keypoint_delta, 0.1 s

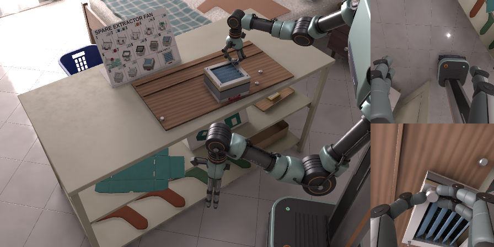R 218 1099 1510, 0 100 -1, 77 0 -64, 15, tips 0 -17 130, 12 15 131, -12 14 130. L 82 1021 708, 0 100 0, 20 0 98, 126, tips 0 75 145, 12 -74 147, -12 -74 147. Base. Camera 1214, -1 71 70, 100 2 0

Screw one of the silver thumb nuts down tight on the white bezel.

R501500499503501498496501504t500500499i500499499m500500499 L500500500 B500500500
